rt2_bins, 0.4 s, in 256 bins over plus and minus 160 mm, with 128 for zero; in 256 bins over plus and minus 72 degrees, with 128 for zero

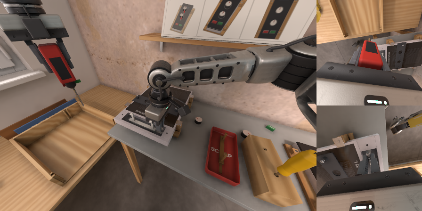R 386 -6 101, 0 0 -100, -89 45 0, 9. L 451 302 310, 0 0 -100, 65 -76 0, 42. Base. Head 0 40. Camera 125 0 426, 77 0 -64, 0 -100 0

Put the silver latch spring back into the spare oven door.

0 127 128 125 128 128 128 254 128 128 128 128 128 128 181 128 128 128 128 128
